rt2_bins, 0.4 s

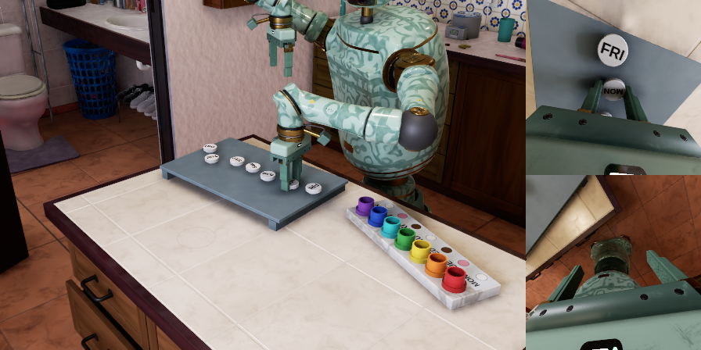R 355 -97 224, 0 0 -100, 0 -100 0, 110. L 483 303 50, -1 0 -100, 84 55 -1, 38. Base. Camera 974 1478 701, -30 -84 -44, -94 34 -1

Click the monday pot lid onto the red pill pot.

0 128 128 128 128 128 128 0 119 158 161 128 128 128 176 128 128 128
